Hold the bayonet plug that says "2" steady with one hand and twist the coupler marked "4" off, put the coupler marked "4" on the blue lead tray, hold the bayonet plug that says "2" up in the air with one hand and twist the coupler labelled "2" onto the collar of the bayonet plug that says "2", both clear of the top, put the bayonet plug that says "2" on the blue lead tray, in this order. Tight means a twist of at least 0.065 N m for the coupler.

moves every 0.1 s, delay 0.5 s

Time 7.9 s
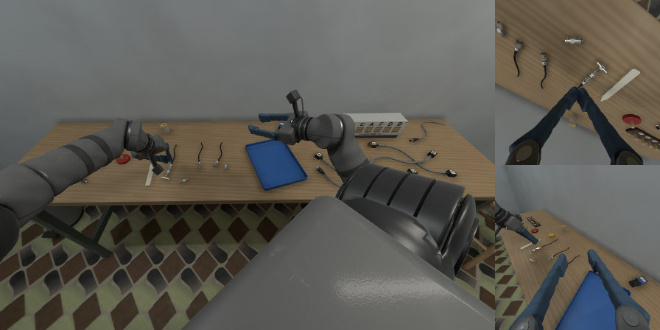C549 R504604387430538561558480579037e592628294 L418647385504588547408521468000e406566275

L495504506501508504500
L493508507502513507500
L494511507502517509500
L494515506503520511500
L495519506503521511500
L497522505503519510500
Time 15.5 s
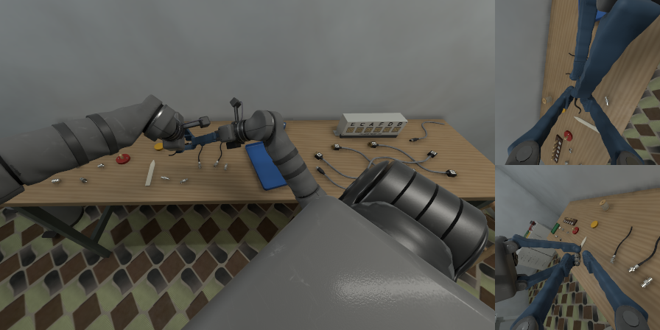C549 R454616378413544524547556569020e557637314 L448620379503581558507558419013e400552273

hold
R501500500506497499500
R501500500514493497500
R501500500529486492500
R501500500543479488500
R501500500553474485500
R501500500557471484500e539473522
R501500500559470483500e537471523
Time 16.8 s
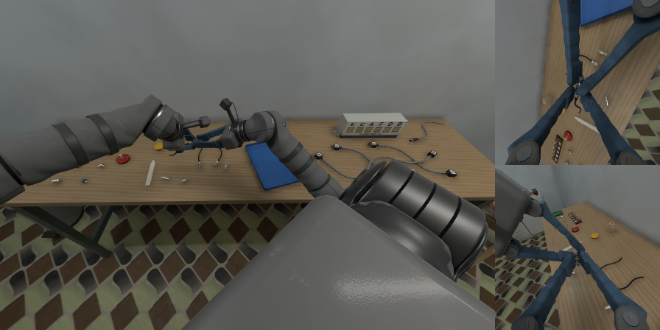C549 R454616378413544524520487597010e571628321 L448620379503581558507558419013e400552273

R504499500522489494500
R504498500521490494500
R504498499517492495500
R505498499514493496500
R503498499509495497500
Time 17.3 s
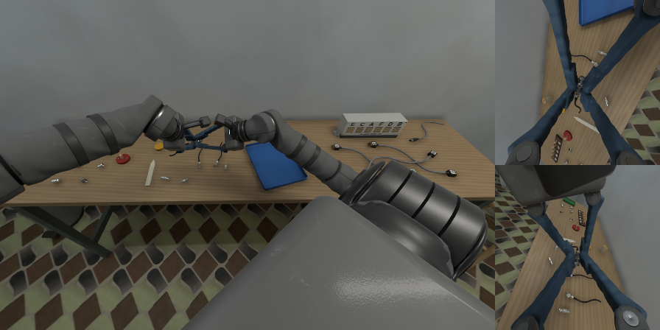C549 R454616377413543524489437577010e581619328 L448620379503581558508558419013e401552273

hold
hold
R500500500
hold
hold
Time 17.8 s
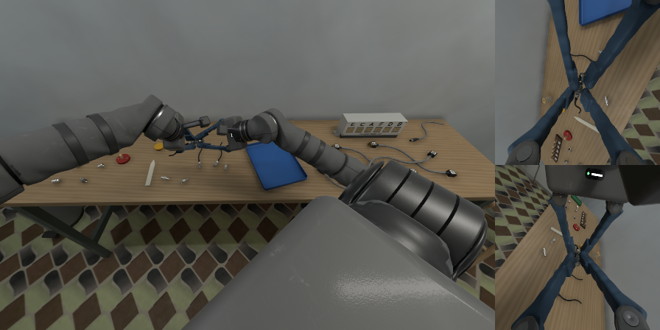C549 R456616377413544524477422559010e585614330 L448620379503581558508558419013e400552273

R506499499
R513497498498501500500
R524498498495502500500
R534501498492503500500e526492483
R545508500486504500500e531491476
R553514501482505500500
R557521504478506500500
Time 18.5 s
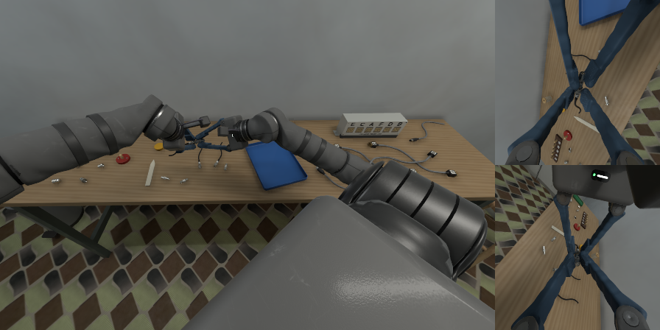C549 R457615377413544524476422558010e587612330 L448620379503581558508558419013e400552273

R558525505477507500500
R557529506475508500500
R556532507475508499500
R554535508475508499500
R553537508475507499500
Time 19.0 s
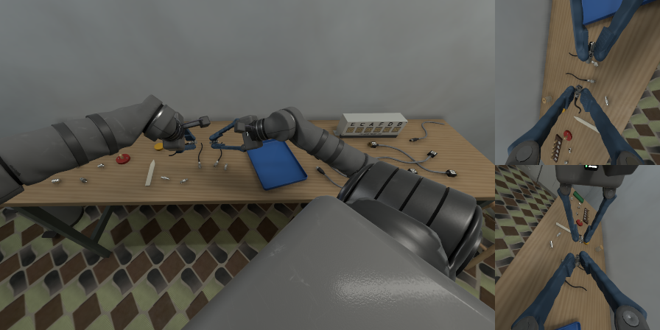C549 R472618377414547521479432570010e599609321 L448620379503581559508558419013e400552273

R552540508475507500500e508500485
R550543508475507500500e505500489
R547547508476507499500e502501493
R542548507478507499500e501500498
R534545506483506499500e499501500
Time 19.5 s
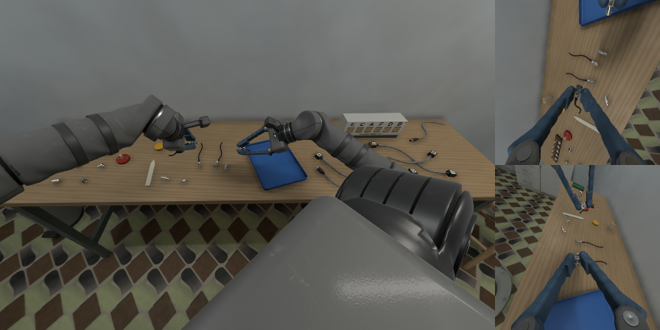C549 R494629380416553513488459590010e606607311 L448620379503581559508558419013e400552273

R525540504487504499500e497503501
R516532502492502499500e496504502
R509524502495502499500e496504502
R504518501
R502513501
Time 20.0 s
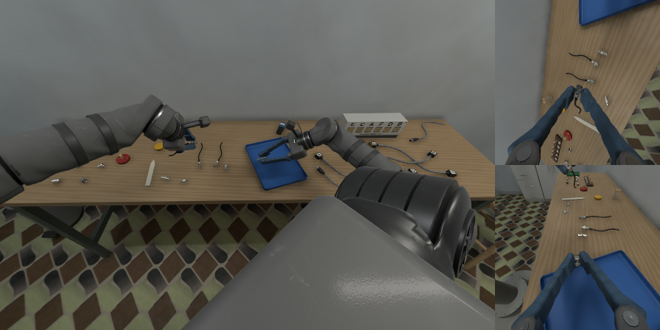C549 R513647383417556503496490599010e607608308 L448620379503581558508558419013e400552273

R501509500
hold
hold
hold
hold
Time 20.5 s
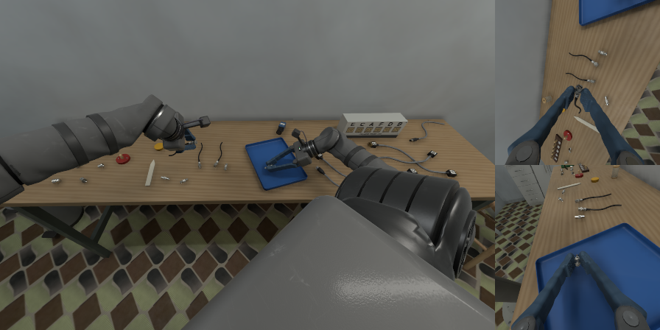C549 R518658384417556500500500600010e606609308 L448620379503581558508558419013e400552273

R500500500500500500510
hold
hold
hold
hold
hold
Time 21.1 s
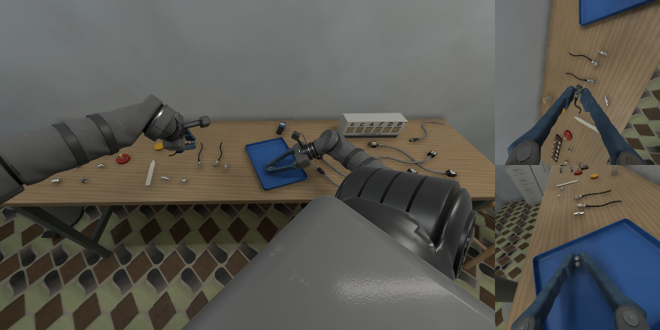C549 R518660384418557500500500600010e606610308 L448620379503581558508558419013e400552273

hold
hold
R499492500499501499500
R497483500498503498500
R493476501495507496500
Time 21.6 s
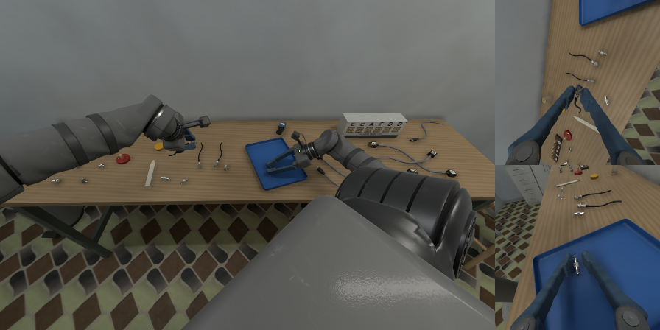C549 R518660384418557500500500600020e606610308 L448620379503581558508558419013e400552273

R488476501492510494500
R485478502490514492500
R482482502488516490500
R481485502488518489500
R480487502487518489500
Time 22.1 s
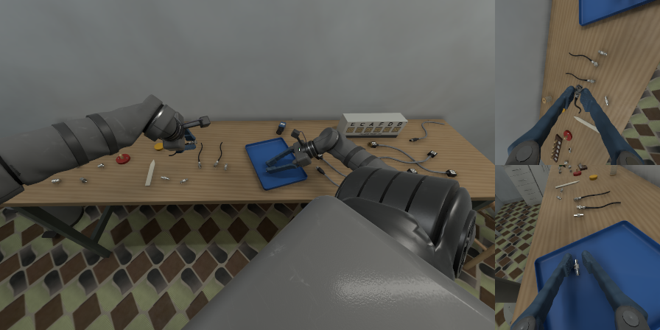C549 R518656384419558501503502600020e607608308 L448620379503581558508558419013e400552273

R480490502487519489500
R480492502487519489500e493488525
R480494501487519489500e490488528
R480495501487519489500e488487532
R480496501487519489500e485485535
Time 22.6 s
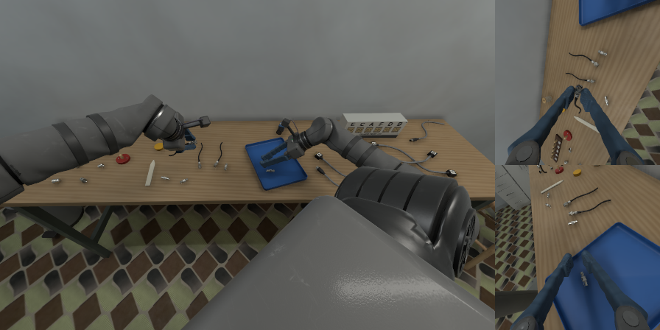C549 R511649384428569507525515596020e609603313 L448620379503581558508558419013e400552273

R481497501487519488500e482484537
R481498501487519488500
R482498501487519488500
R482499501487519489500
R482499502487519489500
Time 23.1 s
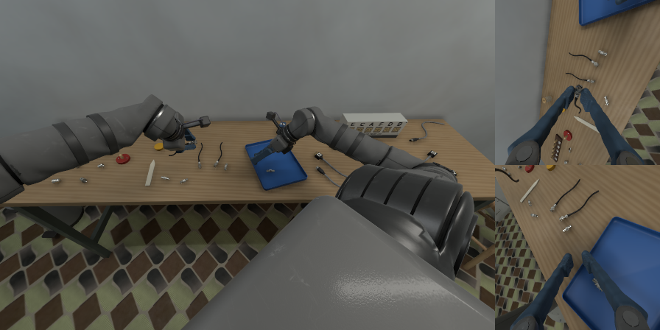C549 R503646385442581511551526582020e605598325 L448620379503581558508558419013e400552273

R481500501487519489500
R480501501487519488500
R480502500487519488500
R480502500486518488500
R480502500486518488500
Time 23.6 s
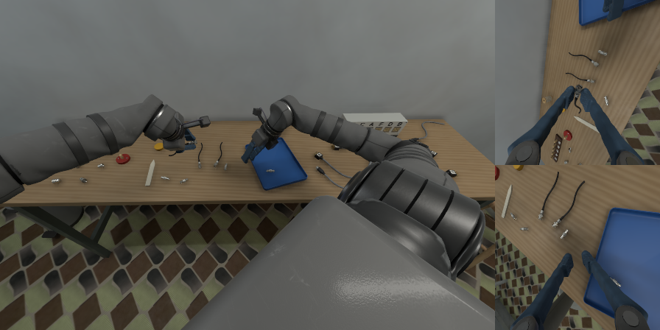C549 R495646385458590508574529561020e595594339 L448620379503581558508558419013e400552273

R480503500487518488500
R479504499487519489500e456500520
R479505499487519489500e458496519
R480506499487519489500e458493518
R480507500487518488500e459491517
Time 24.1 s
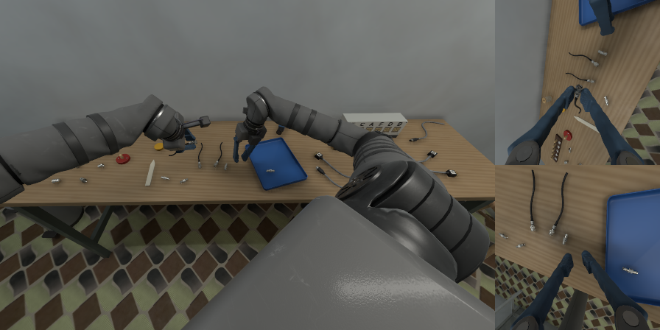C549 R488647385474597499591524535020e578596349 L448620379503581558508558419013e400552273

R481509500488517489500e460490515
R481511500489516489500e462491513
R484514500491514491500
R488516500493512493500
R493513500495508496500
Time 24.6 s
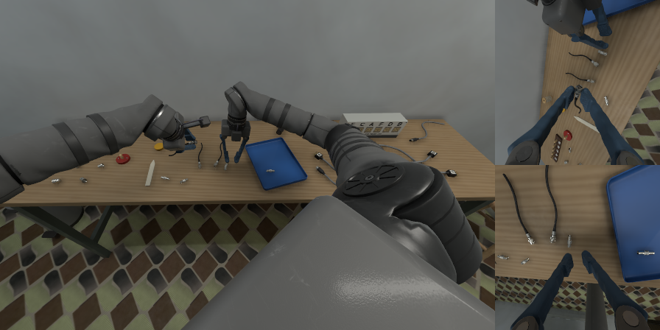C549 R480649385488598486599513506020e561595356 L448620379503581558508558419013e400552273

hold
R499503500
hold
hold
R499508500
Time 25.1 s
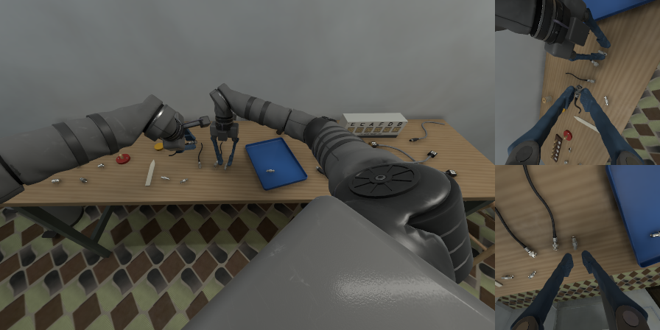C549 R474654385496597475599501487020e549594359 L448620379503581558508558419013e400552273

R499516501
R499521501
R500521501501500499500
R500518500
R501515500
R500510500
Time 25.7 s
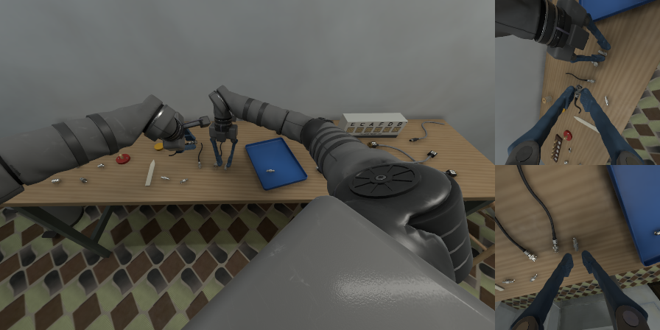C549 R473656385496597474599500486020e548595359 L448620379503581558508558419013e400552273

hold
hold
hold
R501505500500500500490
R501505500500500500490
